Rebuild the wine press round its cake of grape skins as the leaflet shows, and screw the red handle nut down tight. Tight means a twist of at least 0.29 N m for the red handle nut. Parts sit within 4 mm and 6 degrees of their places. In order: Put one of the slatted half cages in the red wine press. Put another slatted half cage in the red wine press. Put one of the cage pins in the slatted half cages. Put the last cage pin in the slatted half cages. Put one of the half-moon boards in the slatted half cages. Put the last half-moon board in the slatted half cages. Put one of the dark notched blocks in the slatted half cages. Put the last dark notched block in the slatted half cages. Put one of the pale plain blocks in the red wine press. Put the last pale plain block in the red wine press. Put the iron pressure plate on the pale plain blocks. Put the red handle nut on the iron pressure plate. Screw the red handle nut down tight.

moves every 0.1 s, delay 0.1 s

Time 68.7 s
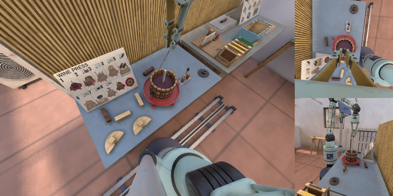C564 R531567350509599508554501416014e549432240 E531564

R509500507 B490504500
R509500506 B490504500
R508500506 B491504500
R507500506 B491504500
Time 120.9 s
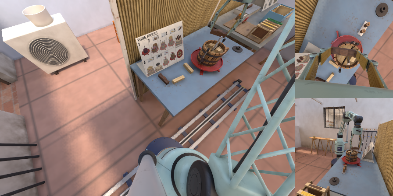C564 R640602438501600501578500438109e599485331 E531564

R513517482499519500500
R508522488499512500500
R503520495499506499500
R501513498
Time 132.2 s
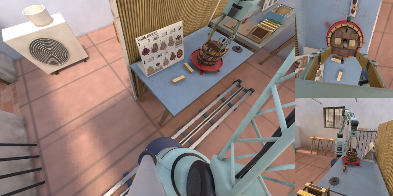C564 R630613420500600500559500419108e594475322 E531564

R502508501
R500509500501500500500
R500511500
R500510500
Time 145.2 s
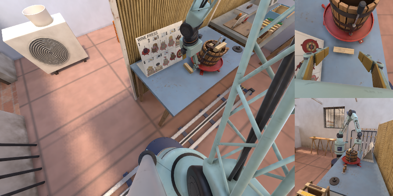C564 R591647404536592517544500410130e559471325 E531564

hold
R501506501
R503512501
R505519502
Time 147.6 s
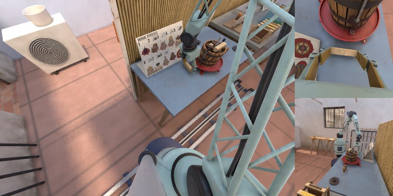C564 R594656406535592518544500410108e561476331 E531564

R500469500
R500467500
R501464500499499500500
R502458501499498500500
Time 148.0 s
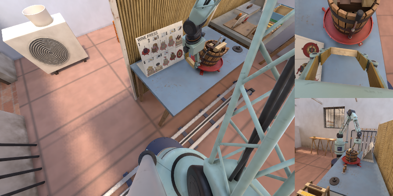C564 R594641406535592518545500410108e561468322 E531564

R505450503500494500500
R508445506500490500500
R513446508500485500500
R515452510499482500500
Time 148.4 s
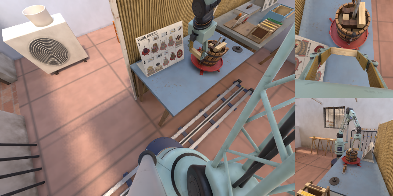C564 R597619408532592523557500418108e563457306 E531564

R517460511500481500500
R516467511501480500500
R516474511501481500500
R515478510501481500500
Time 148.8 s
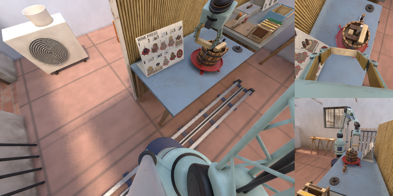C564 R604604412524592531579500438108e569451297 E531564

R514482510500482500500
R514485509500482500500
R514486509501482500500
R515488509501482500500
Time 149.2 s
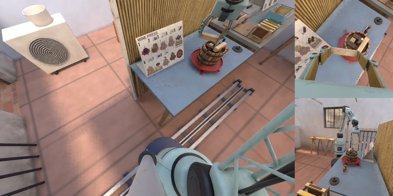C564 R610597416515592536592500462108e574450293 E531564

R515489509501482500500
R515491510501481500500
R515493510500480501500
R516494511500480501500
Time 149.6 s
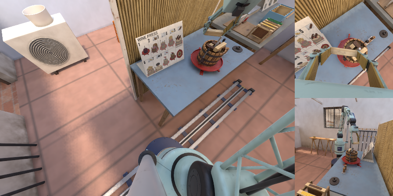C564 R617593420504592538599500489108e581451294 E531564

R517497512501478501500
R519500512501476500500
R521505513501474500500
R522510514501473501500
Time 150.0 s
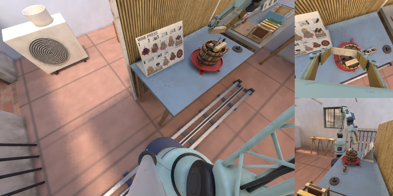C564 R623592425493592537598500520108e588455298 E531564

R522520514501474501500
R519531512501477501500
R513537509501483500500
R508537505502490500500
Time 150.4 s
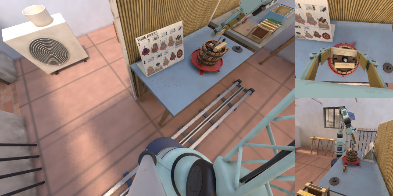C564 R632604431477592531583502556108e604470312 E531564

R503530502
R501521500501500499500
R499511499
hold
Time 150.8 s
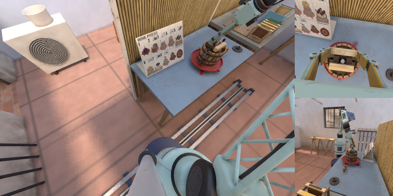C564 R633614431476592532581501559108e607474316 E531564

hold
hold
hold
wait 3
R501503498
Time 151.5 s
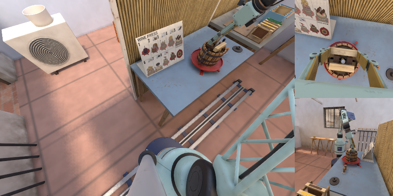C564 R633614431477592531581500559108e607474316 E531564

R502506497500501500500
R502508498501501500500
R501509499
R500508500
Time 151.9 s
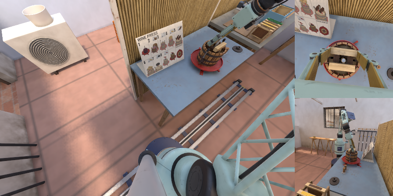C564 R634617430477592532581500558108e607474316 E531564

R500507500
hold
hold
R500501500500501500513
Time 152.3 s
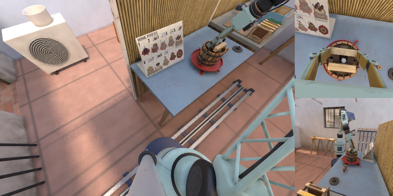C564 R634619430477592532581500558108e608475317 E531564

hold
hold
hold
hold
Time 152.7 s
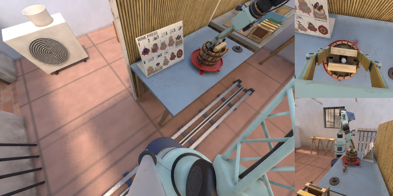C564 R634619430477592532582500557122e608475317 E531564

hold
R500491500
R500481500
R500467500
R500459500
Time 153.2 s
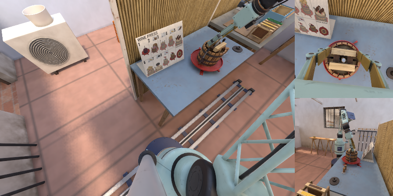C564 R634611430477592533582500557122e606472314 E531564

R500458500
R500463500499499500500
R500476501
R499485500
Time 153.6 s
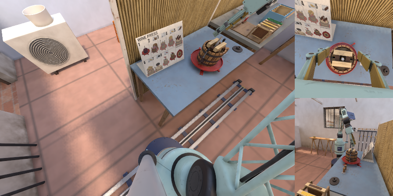C564 R634595430478592532582500558122e603467309 E531564

R500494501
hold
hold
hold
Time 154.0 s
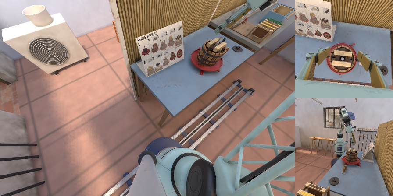C564 R634594430477592532581500558122e603467309 E531564

hold
B506497500
B516493500
B528488500
B538484500
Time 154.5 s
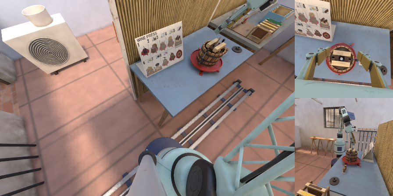C564 R634594430478592532582499558122e605467310 E531564

B547480500
B553477500
B558476501
R500500500 B560475501
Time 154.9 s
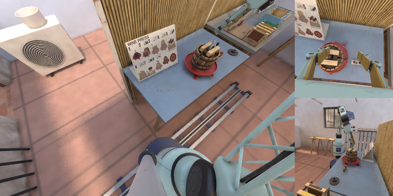C564 R634594430478592532582499558122e606467311 E531564

B559475501
B557476500
B552478500
B544481500
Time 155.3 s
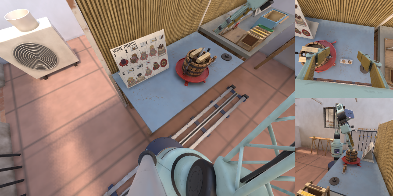C564 R634594430477592532581500558122e605467310 E531564

B535485500
B525489500
B515494500
hold
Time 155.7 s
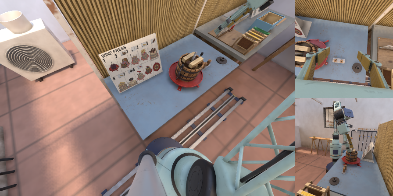C564 R634594430477592531581500558122e603467309 E531564

hold
hold
hold
hold
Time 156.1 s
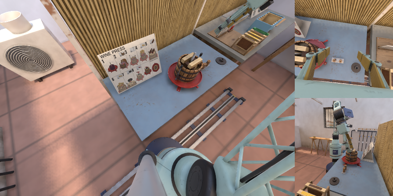C564 R634594430477592532581500558122e603467309 E531564

hold
R505496500500501500500
R511494499500504500486
R525503497500508500500
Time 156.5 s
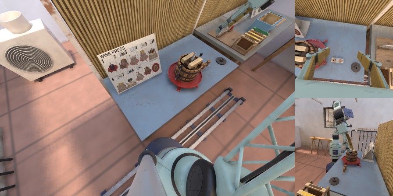C564 R636592430478592532583500556122e604466308 E531564

R537517496500512500467
R545530496500514500500
R545536496501514500466
R544541496501514499500
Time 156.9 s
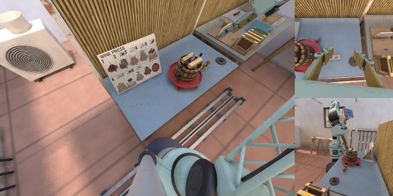C564 R651601429483592535591501542083e609469309 E531564

R542544496500514499484
R539545497500514498500
R537547497501513498500
R533549497501511498500
